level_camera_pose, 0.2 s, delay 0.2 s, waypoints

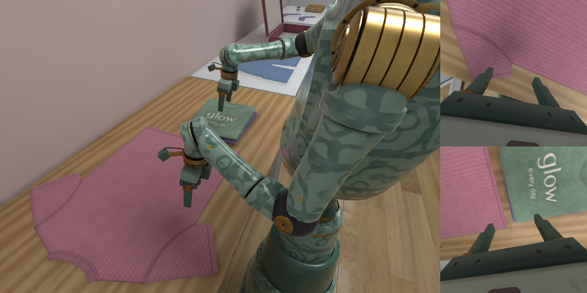R 28 528 996, -9 99 4, 37 0 93, 84. L -72 574 533, -11 99 1, 23 1 97, 84. Base. Camera 725, 1 61 80, 100 -2 0
R507632499491599504537500593084 L482644383489599501523501597084 B500500500

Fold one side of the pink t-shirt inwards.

R511644484478597509538501592063 L488651368476597501506501600063 B500499500
